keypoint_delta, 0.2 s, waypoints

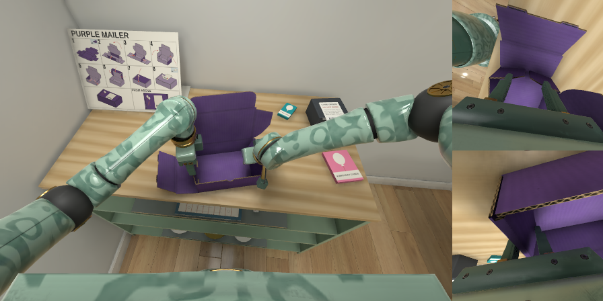R 98 565 372, -7 86 50, -99 1 -15, 30. L -109 524 322, 1 100 1, -15 -1 99, 62. Base. Head 0 55. Camera 1399, 0 82 57, 100 0 0

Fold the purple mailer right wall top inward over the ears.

R498514488491481523531484529 L500511500497500501498499492 B500500500 E501500
